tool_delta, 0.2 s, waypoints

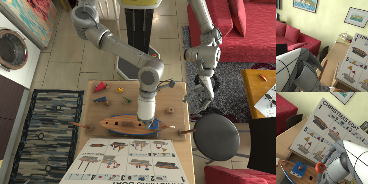R 43 645 107, -1 100 -2, -14 -2 -99, 17, tips 16 28 122, 18 73 124, 7 48 69, -11 45 62. L 245 643 161, -60 64 -48, -63 0 78, 28, tips 14 -20 134, 17 -82 135, 7 -47 80, -11 -44 72. Base. Camera 1767, 0 94 33, 100 0 0

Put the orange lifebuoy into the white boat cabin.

R541516566499501494485t500504499i500497499m500499501r500499501 L500499500499499501501t500501499i499501500m500500500r500500500 B500500500
